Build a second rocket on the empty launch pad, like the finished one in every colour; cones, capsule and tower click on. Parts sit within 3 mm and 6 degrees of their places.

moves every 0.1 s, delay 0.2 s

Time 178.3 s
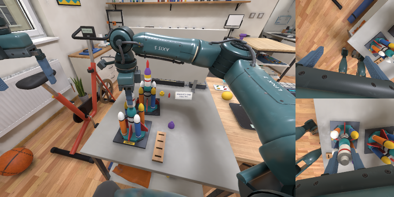C538 R482568337499600500497500600033e555525326 L412540320500600501595500530110e383507254

R499501500
R499503500
R499504500
R500503500
R500503500
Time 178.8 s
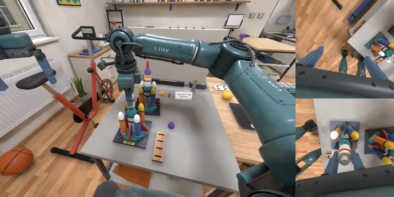C538 R481569337499600500497500600033e555525326 L412540320500600501595500530110e383507254

R500504500
R500505500
R500505500
R500505500
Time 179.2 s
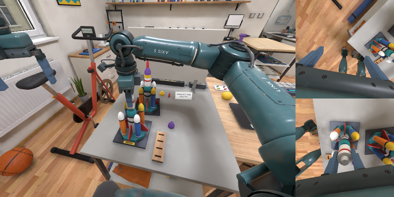C538 R481570337499600500497500600033e555526327 L412540320500600501595500530110e383507254

R500504500
R500504500
R500504500
R500503500
